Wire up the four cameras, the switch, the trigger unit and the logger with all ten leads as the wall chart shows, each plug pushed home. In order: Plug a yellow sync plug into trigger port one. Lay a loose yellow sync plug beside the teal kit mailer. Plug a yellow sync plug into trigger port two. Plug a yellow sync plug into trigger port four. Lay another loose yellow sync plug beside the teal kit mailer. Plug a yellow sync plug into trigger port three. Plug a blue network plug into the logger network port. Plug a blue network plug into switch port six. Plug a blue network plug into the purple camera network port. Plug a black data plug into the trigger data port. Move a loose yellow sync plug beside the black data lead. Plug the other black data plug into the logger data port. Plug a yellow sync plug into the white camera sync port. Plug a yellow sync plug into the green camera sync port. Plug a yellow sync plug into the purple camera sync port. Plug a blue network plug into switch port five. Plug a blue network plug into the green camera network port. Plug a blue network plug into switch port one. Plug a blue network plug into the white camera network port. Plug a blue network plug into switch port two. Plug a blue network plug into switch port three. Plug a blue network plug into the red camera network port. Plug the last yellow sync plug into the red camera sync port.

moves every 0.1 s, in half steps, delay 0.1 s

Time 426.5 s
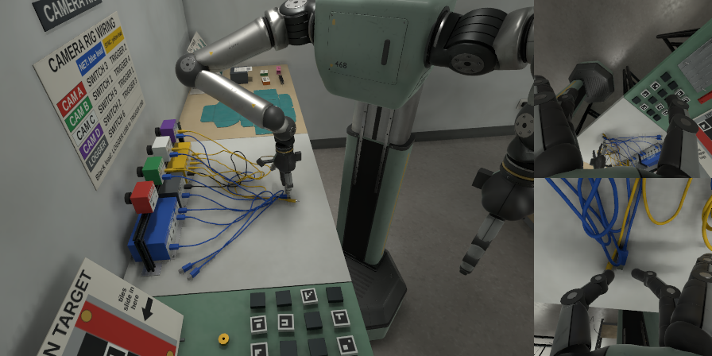C538 R507684473501600500476500597024t500478645i523601630m500520647r477602629e441584490 L591616346500600500426499432126t500576645i523399631m500426646r477397629e661533365

R522532515m500501500
R511532511
R502528502
R497522494
R494510487
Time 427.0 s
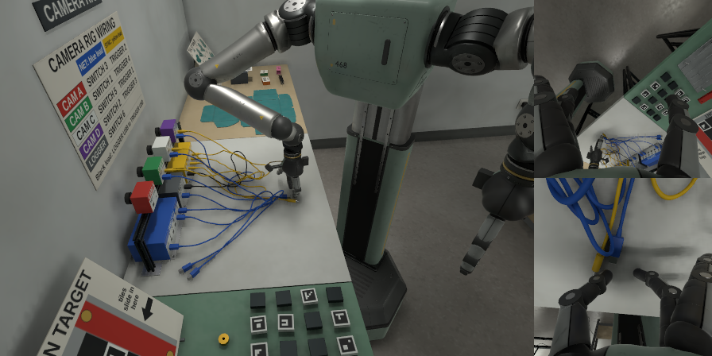C538 R514692476500600501473499596029t500476645i523601630m500523647r477602629e445593490 L592616346500600500426499432126t500576645i523399631m500426646r477397629e661533365

R492502481t500501500m500499500
R484500484
R479500491t500502500i500501499m500498500
R475500497t500505499m500493498
R474500501t500514495i500499501m500480492r500495504
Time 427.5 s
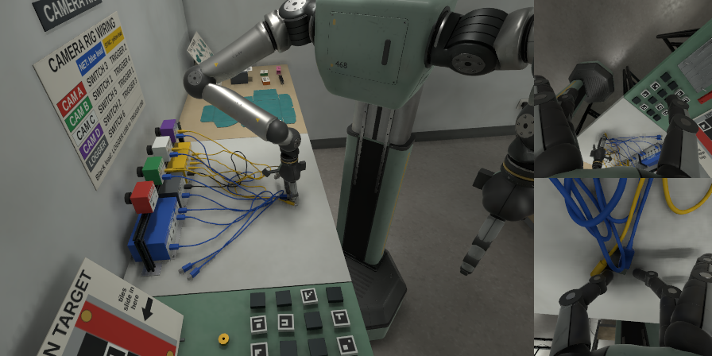C538 R511694472501600501473499596028t500477645i523601630m500522647r477602629e444591491 L592616345500600500426499432126t500576645i523399631m500426646r477397629e661533365

R474500505t500521491i500496503m500470485r500494505
R476500505t500498501i500503497m500505502r500501499
R480500502t500495502i500504497m500509504
R482500502t500495502m500509504
R488500501t500496502m500505502
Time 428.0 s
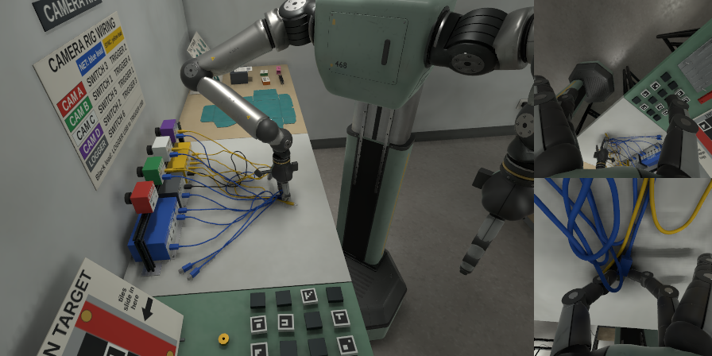C538 R504694472501600501473499596017t500482644i523601630m500516645r477601631e441588497 L592616346500600500426499432126t500576645i523399631m500426646r477397629e661533365

Rt500496502m500502501
R498502502t500497501
Ri500502498
hold
R500502502m500501500
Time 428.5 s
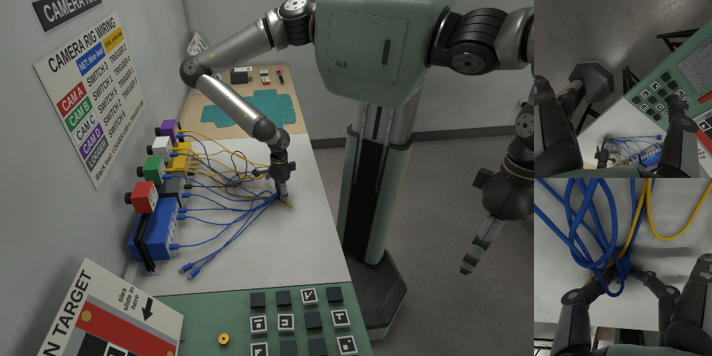C538 R503694472501600501473500596023t500479645i523601631m500520647r477602629e441587499 L592616346500600500426499432126t500576645i523399631m500426646r477397629e661533365

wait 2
R500500500
Rt500501500i500502498m500498500
Rt500506500m500494500
hold
Rt500506500i500502498m500494500
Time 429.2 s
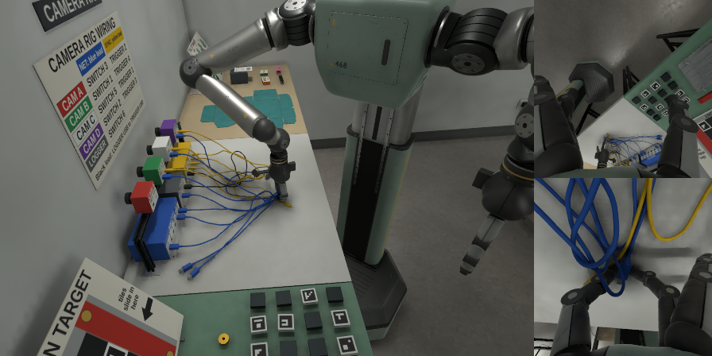C538 R503694472501600501473500596021t500479645i523601631m500518647r477602629e441587499 L591616345500600500426499432126t500576645i523399631m500426646r477397629e661533365

Rm500497500
R500500502t500507497i500501499m500490496r500499501
Rt500513495i500499501m500481492r500496504
Rt500517493i500495504m500475488r500494505
R504498501i500493505r500494505
